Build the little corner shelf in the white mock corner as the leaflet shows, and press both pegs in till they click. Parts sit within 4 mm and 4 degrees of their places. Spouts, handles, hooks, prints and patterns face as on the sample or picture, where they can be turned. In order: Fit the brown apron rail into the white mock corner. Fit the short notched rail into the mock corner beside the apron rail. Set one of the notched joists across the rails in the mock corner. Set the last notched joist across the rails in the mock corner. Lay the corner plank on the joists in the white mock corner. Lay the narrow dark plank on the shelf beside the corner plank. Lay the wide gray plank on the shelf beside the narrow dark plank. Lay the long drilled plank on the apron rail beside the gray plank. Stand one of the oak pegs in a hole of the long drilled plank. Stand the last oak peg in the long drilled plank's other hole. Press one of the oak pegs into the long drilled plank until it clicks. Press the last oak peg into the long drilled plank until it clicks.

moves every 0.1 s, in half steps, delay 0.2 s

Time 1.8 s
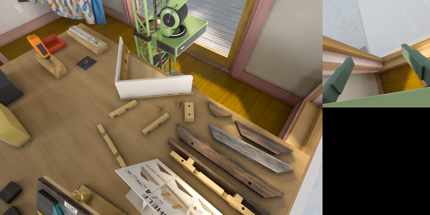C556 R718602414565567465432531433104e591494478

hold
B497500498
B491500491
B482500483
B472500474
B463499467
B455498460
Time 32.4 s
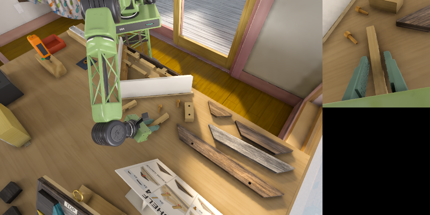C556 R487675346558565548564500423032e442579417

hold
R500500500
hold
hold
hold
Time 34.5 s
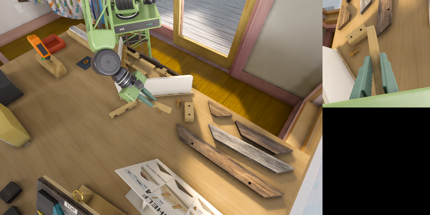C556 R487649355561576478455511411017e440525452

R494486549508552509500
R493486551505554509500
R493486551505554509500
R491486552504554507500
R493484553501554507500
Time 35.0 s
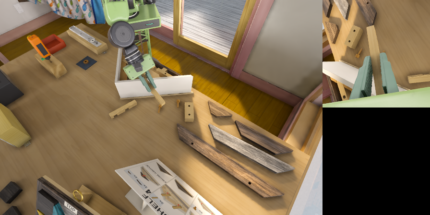C556 R485645369539581457416512447017e446509470

R491484555501552507500
R494490542500540506500
R496494527498526504500
R498496520495520504500
R497494521494518502500
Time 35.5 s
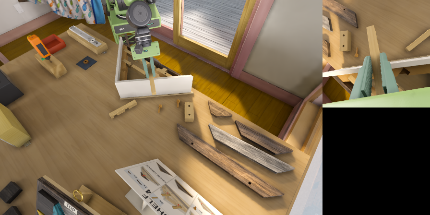C556 R483641382513583446401508489017e454499486

R497494521496518501500
R493490529493528501500
R492484546488542502500
R493482556485550504500
R489486559484552506500
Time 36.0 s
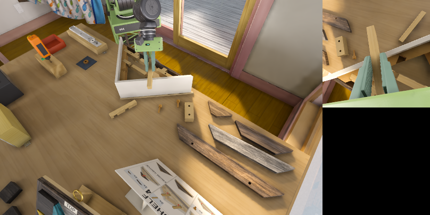C556 R482638389498580440401506511017e459496491

R489498552484552509500
R488512539482552510500
R489538525485546513500
R491558518493534514500
R495562510499522511500
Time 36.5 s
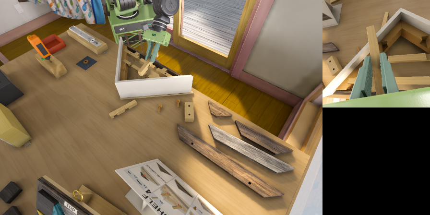C556 R479638402463569437417506555017e471496497

R498550504504510507500
R500530503
R498512501
hold
hold
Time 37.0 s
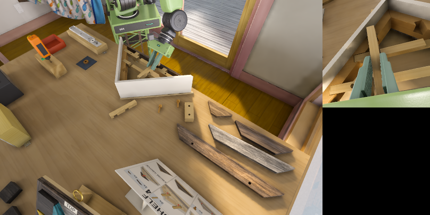C556 R478650404450565443425500566017e482506486

R500500500
R500504500
R499510498501498502500
R499512498
R499510498
R500510500
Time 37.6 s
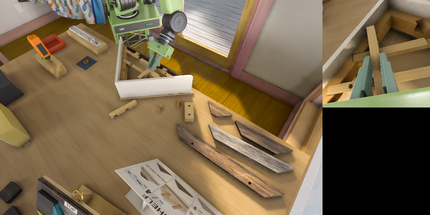C556 R478652404450565443424500565017e483507485

R500512500
R500512500
R500512500
R500510500
R500510500
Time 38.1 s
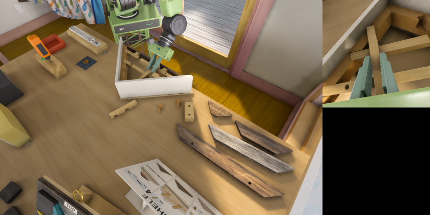C556 R477655404450565443424500565017e484509483

R500512500
R500512500500500500510
R500506500500500500509
hold
hold
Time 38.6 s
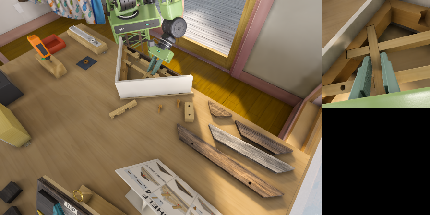C556 R477658404450565443424500565024e485511481

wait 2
R500482500
R500462500500498500500
R503446500505486496500
R507442496509472492500
R505442493514460491500
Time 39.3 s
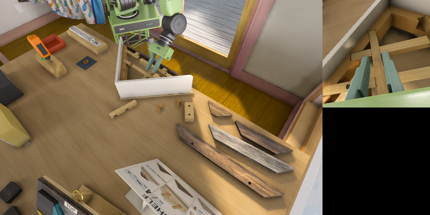C556 R478652404452566442423499564026e484508484

R504452489516450491500
R492468478519448492500
R480486467519448494500
R471500456519446497500
R466506453519448497518
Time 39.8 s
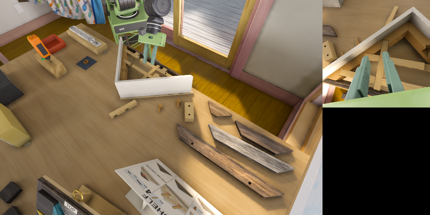C556 R477640400482577439404499527026e466495496

R468506459513454497500
R473506465509462498500
R477502470507466499500
R482502476504474499500
R489500483502482499500
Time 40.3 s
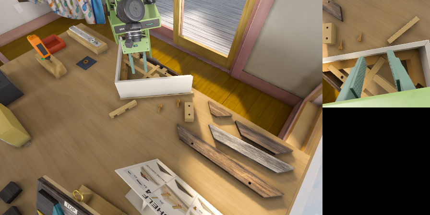C556 R469641389508585448401499483044e450495491

R494500490500484497500
R492500488499486496500
R491500486499488498500
R492500488500488500500
R491502489500486497500
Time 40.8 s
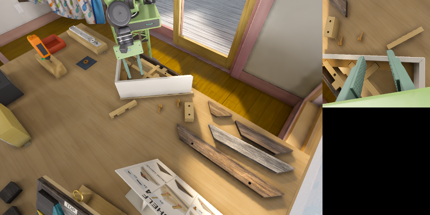C556 R466642385519585451406502467044e443497487

R490502488500484497500
R483500477499472498500
R473502462496456495500
R464504457496448493500
R465504459496444495500
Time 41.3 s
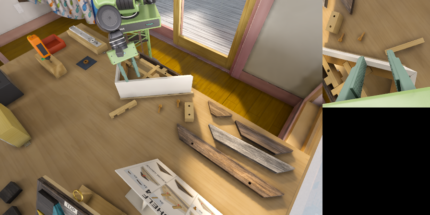C556 R463642380530585456415502447044e439499483

R468502462493444495500
R466504460493446495500
R465504462493446495500
R467504465493446495500
R470510471493446495500
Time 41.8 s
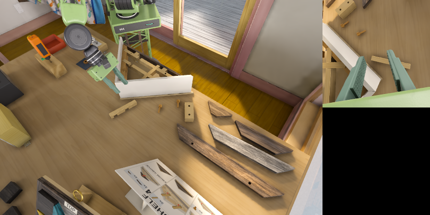C556 R453643369552581474453502412044e425509469

R473516478493446495500
R481524484495446494500
R486532493499444493500
R490542501502444493500
R495548507504446492500
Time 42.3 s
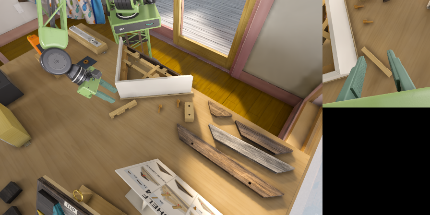C556 R446647363563578501505498400044e416523453

R499546511506450492500
R499544511506456492500
R499534508505466493500
R498522504505478496500
R500512503503488497500
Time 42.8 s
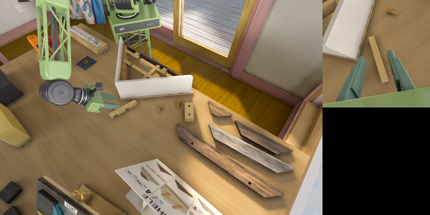C556 R444659365560572534550499413044e415543437

hold
hold
hold
R504512502500500500488
R507526505
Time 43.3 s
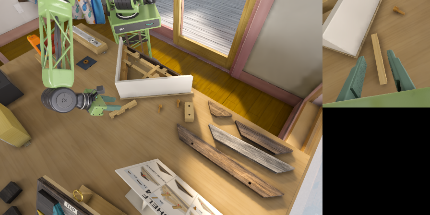C556 R444662365559571540556500417044e416549433

R510536505
R508538506
R507536505
R504532502
R503526500
